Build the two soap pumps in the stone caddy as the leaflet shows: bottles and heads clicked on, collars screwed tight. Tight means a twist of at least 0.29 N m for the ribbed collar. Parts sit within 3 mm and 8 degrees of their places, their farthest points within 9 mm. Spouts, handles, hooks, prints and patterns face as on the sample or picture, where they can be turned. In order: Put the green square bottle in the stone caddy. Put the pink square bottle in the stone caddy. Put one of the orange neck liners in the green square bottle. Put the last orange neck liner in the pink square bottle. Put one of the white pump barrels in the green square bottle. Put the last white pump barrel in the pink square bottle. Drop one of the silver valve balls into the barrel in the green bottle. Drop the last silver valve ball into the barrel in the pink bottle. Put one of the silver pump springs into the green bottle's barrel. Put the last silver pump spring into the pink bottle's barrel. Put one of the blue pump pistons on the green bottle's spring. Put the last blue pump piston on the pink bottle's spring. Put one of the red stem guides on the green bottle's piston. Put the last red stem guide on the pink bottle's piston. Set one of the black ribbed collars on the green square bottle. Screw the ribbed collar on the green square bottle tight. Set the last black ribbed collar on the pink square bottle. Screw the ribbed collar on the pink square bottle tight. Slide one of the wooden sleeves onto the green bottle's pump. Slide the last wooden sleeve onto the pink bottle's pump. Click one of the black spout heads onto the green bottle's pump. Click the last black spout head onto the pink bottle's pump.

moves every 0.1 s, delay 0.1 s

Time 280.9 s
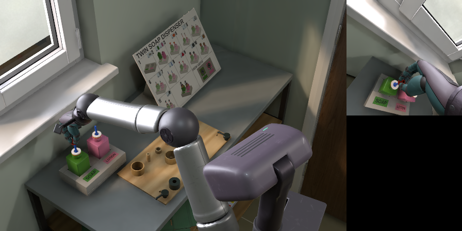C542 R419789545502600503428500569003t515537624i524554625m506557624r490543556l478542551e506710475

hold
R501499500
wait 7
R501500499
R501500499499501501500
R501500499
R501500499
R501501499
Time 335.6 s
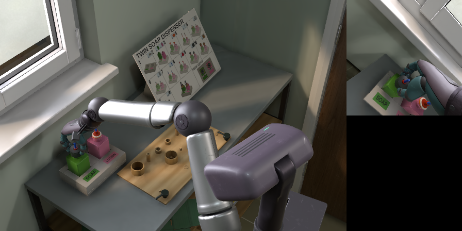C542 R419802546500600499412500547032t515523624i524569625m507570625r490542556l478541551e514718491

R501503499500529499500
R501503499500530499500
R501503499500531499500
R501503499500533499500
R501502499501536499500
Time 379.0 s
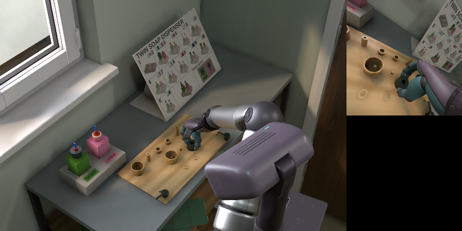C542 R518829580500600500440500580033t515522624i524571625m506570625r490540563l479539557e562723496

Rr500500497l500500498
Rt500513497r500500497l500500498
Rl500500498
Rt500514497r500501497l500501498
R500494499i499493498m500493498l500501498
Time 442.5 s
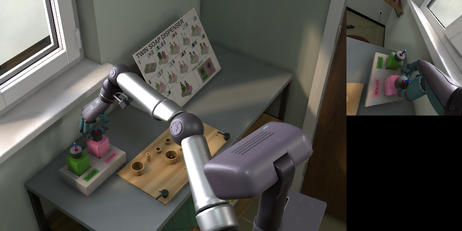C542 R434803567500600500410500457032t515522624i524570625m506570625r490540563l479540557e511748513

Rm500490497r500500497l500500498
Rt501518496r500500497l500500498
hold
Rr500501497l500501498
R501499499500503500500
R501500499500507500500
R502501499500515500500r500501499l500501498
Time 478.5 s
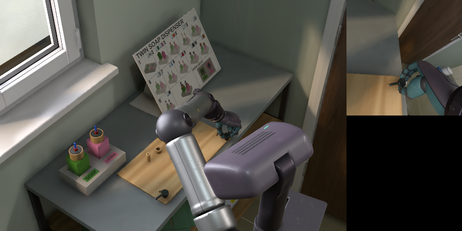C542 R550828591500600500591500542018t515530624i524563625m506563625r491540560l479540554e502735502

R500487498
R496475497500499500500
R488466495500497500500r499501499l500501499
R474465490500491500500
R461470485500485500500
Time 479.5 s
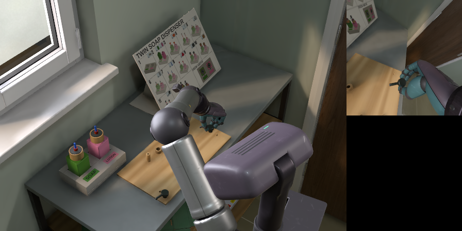C542 R532812585500600500575500566018t514529624i524563625m506563625r490542556l478541551e500720486

R466487488500474500500
R466487487500474500500
R467488487500474501500
R467488487500474501500
R467487488500474501500
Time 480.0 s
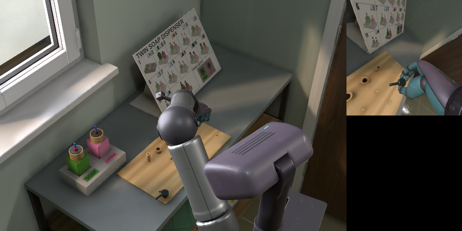C542 R518807580500600500544500590018t514529624i523563625m506563625r490542556l478541551e506711477

R467487488500474500500
R467487488500474500500
R468487488500474500500
R467487487500474501500
R467487487500474501500
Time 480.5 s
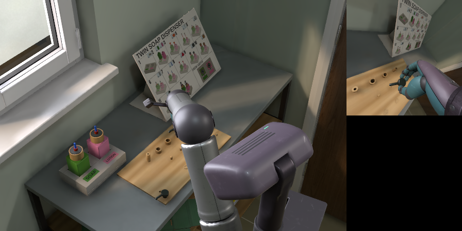C542 R503802575501600500507500600018t514529624i523563625m506563625r490542556l478541551e516705472

R467487487500474501500
R467487488500474501500
R467487488500474501500
R467487488500474501500
R467487488500474500500
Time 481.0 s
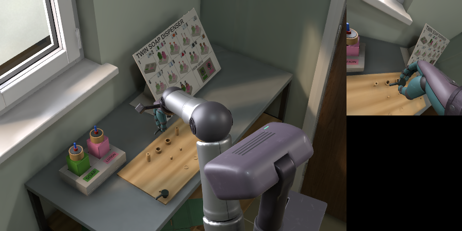C542 R489797570500600500469500595018t514529624i523563625m506563625r490542556l478541551e526702472

R467487488500474500500e520503509
R467487488500474501500
R468488488500474501500
R467488487500474501500
R467487487500474501500
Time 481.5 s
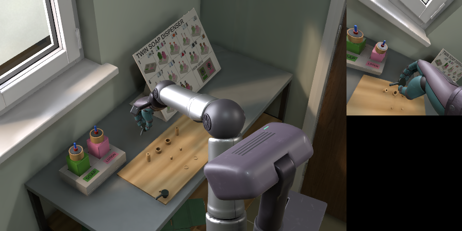C542 R475791565500600500436500576018t514529624i523563625m506563625r490542556l478541551e533703475

R467487487500474501500
R467487488500474501500
R467488488500474500500
R467488488500474500500
R467488488500474500500
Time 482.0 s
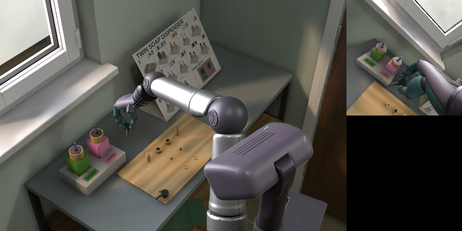C542 R460786560500600500411500546018t514529624i523563625m506563625r490542556l478541551e536707482

R467487488500474501500
R467487488500474501500
R467487487500474501500
R467487487500474500500
R467487487500474500500
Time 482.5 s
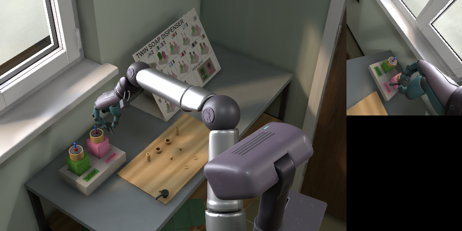C542 R446781555500600500400500509018t514529624i523563625m506563625r490542556l478541551e532714492

R466487487500474500500
R462486486500475500500
R458487484500476500500m501494498r500501499
R457497483500480500500
R460509484500485500500
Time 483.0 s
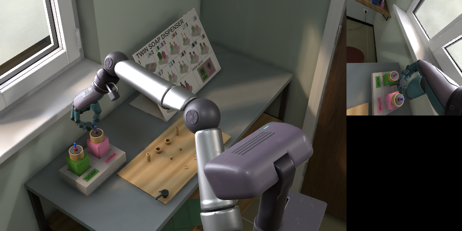C542 R430776550500600500404500472018t514529624i523563625m506563625r490542556l478541551e519725500

R472517489500491500500
R486518494
R496512497
hold
hold
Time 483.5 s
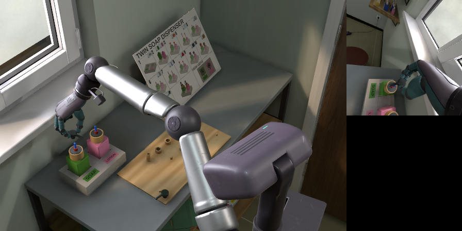C542 R419781546500600500409500459019t514529624i524563625m507563625r490543556l478541551e509733503

hold
Rt503515496m499494498
hold
hold
hold
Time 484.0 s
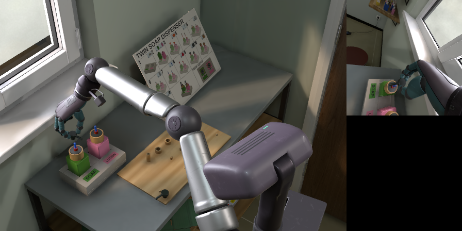C542 R419782546500600500409500459019t515529624i524563625m506563625r490543556l478541551e509733503

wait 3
R500504501499506497500
R499508502498510494500
R499512501498510494500
R500512500
R501511499
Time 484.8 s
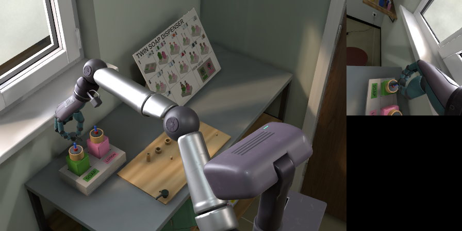C542 R418784546505600498406504466019t515529624i524563625m506563625r490543556l478541551e507733502

R501507499
R501506499
R501505499
R501506500
R501506500
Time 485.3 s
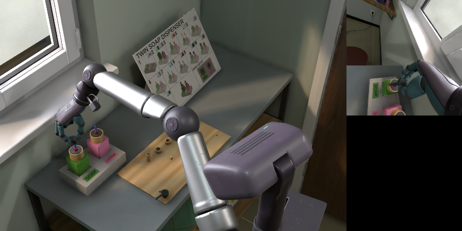C542 R419788546506600497405505468019t515529624i524563625m506563625r490543556l478541551e508733503

hold
R501504499
hold
hold
Rt502519494i498490497m500493498
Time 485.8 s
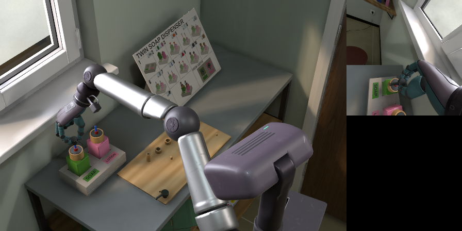C542 R419789546506600497405505468018t515529624i524563625m506563625r490543556l478541551e508733503

R501504499t503530488i498484494m500488495r500500501
R501507499t504534485i497482493m499485494
R502510499t504535484i497481492m499484493
R502513499i497481493r499500499
R502516500t505534485
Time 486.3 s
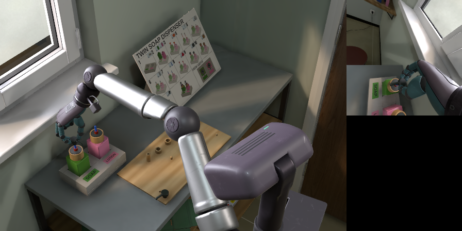C542 R419789546505600498405504468017t515531624i523563625m506563625r490543557l478541551e508733503

R502517500
R503517500
hold
R502514500
hold
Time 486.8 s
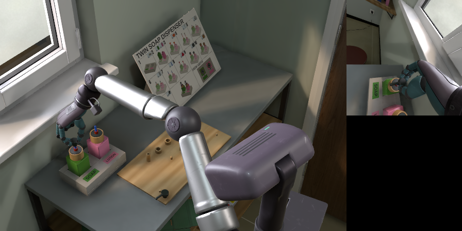C542 R419791546505600498405504469017t515531624i524562625m506562624r489543556l478541551e508734503

hold
R501511500
R501508500
R501505499
R501502499
R501501499
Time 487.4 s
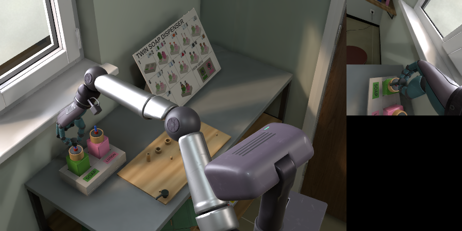C542 R419790546505600498405504468017t515531624i524562625m506562625r489543556l478541551e508734503

R501500499
R501500499
R501500499
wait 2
R501499499t504529488i497484494m499486493
Rt503526490i497486495m500487494
R501498499t503523492i498487496m500489495
Rt503521493i498488496m500490496
R501497499t502520493i498489496
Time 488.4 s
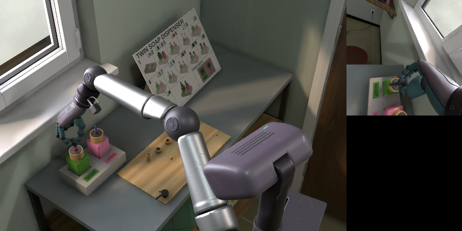C542 R419790546506600497405505468017t515530624i524563625m506563625r489543556l478541551e508733503

Rt502519494i498490497m500491497
hold
Rt502518494
Ri498490497
Rt502518495m499491496
hold
Rt502517495i498491497
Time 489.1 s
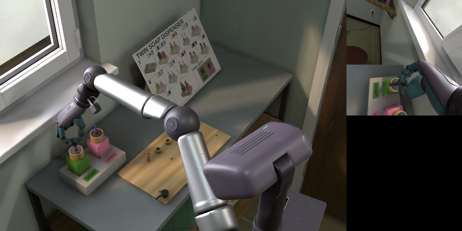C542 R419790546506600497405505468018t515530624i524563625m507563625r489543556l478541551e508733503

R500499499t502516496m500493497
R500500499t502514496i499492498
R501501499i499493498
Rt501513496m500494497
Rm500494498
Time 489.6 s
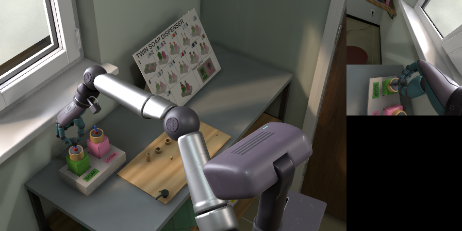C542 R419790546506600497405505468018t515529624i524563626m506563625r489543556l478541551e508733503

hold
Rt501512497i499494498
hold
Rt501509498i499495499m500496499
Rt500503500i500498500m500499500
R501499499t500499500i500501500m500501500
Rt500497500i500503500m500503500
Rt500495500i500505500m500505500
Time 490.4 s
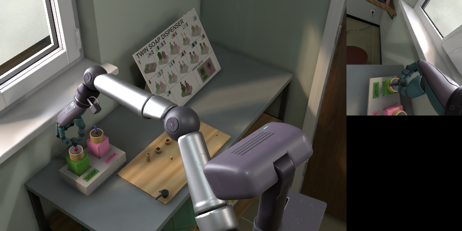C542 R419790546506600497405505468021t515527625i524564626m506564625r489543556l478541551e508733503

Rt500491500i499510500m500510500r500500503l500500503
Rt500494500i500508500m500508500r500499504l500499503
Rt500497500i500505500m500505500r501498507l501497504
Ri500501500m500501500r500499504l501498505
Rr500501503l500500503
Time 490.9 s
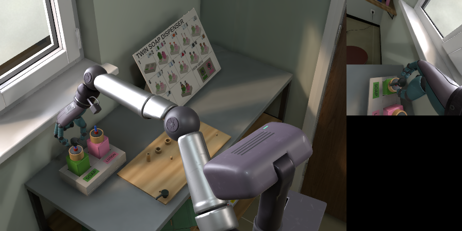C542 R419790546506600497405505468038t515520625i524573626m507574625r490541561l478539555e508733503

Rr500500502l500501503
Rr500500502l500500502
hold
R500494499r500500502
R501488499r500499501l501500501
R503476498500502500500r500499501
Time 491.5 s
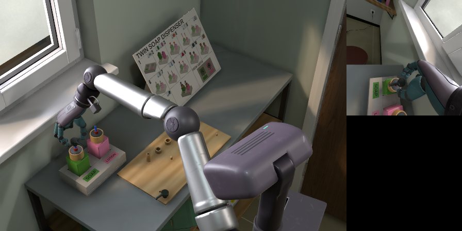C542 R419789546506600497405505468038t515520625i524573626m507573625r490541565l478539559e508733503

R508467497500504500500
R519469494500511500500
R530480490500517500500
R535495488500522501500
R534505488501523501500
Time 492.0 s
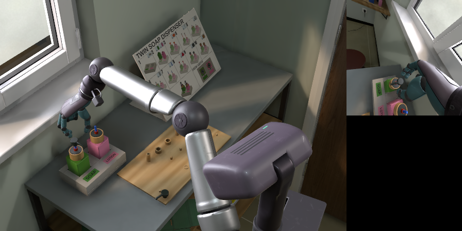C542 R425779544506600496402505481038t515520625i524573626m507573625r490540566l479539560e514725499

R531512490501524501500
R529514491501524500500
R529514491500524500500
R529514490500524500500
R529514490501524501500
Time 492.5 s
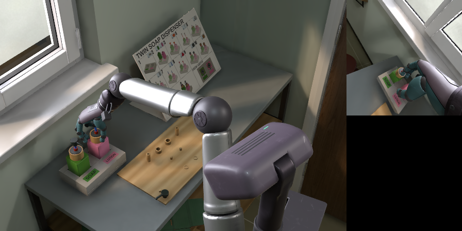C542 R438784540503600496401504517038t515520625i524573626m507573625r490540566l479539560e527710486

R529514490501524501500
R529513490501524500500
R528513490501524500500
R528513490501524500500
R528514490501524500500
